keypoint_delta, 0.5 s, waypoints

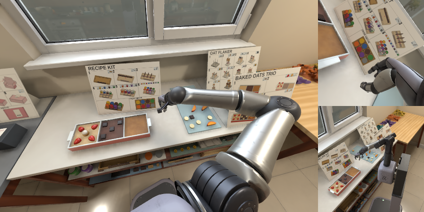R 20 468 390, 0 100 0, -46 0 89, 17, tips 12 19 105, 13 60 106, 5 37 62, -8 34 55. Base. Head -26 49. Camera 567, 0 76 65, 100 0 0

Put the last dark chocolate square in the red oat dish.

R669524492492499495508499501t500500500i500499500m500500500r500500500
